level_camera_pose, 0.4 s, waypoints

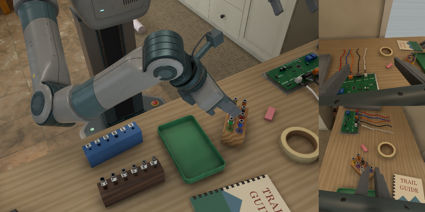R 151 498 464, 60 77 21, 34 0 -94, 14. L 376 415 771, 23 54 -81, -90 -19 -39, 128. Camera 650, -3 72 69, 100 4 0
R538624366560577521534500406014 L594604443523554419410481461128

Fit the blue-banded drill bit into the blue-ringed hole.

R534622365553582519534500406014
